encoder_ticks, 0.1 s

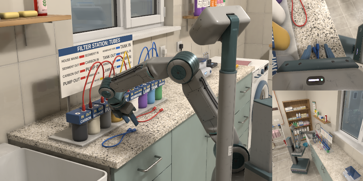R joints -65 24 -31 95 -22 75 -67, 479 213 954, 19 -54 -82, -94 -34 1, 45. Torso joints 369. Base. Camera -928 884 1523, 86 -43 -26, -45 -89 -2
1306,2318,1694,3133,1793,2906,1285,45,369,0,0,2048

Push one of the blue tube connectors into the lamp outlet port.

1321,2313,1692,3153,1794,2877,1278,30,369,0,0,2048
